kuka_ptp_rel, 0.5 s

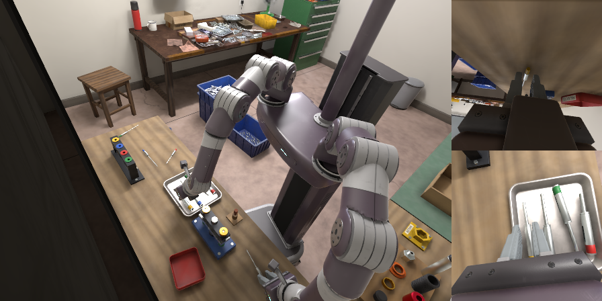R joints -32 70 24 63 130 -43 145, 479 -66 819, 17 -51 -84, -94 -33 0, 22. L joints 51 69 26 81 42 39 4, 297 334 790, 6 -59 -81, 99 10 0, 20. Torso joints 811. Base. Camera 581 500 1625, -31 -64 -70, -93 36 9

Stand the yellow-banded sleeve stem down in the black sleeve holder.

R: PTP_REL {A1 -0.34, A2 6.72, A3 -1.17, A4 -5.38, A5 -0.24, A6 0.27, A7 0.23}
L: PTP_REL {A1 -0.03, A2 2.07, A3 -0.10, A4 -1.85, A5 0.29, A6 -0.31, A7 -0.10}
L: GRIP(19.5)
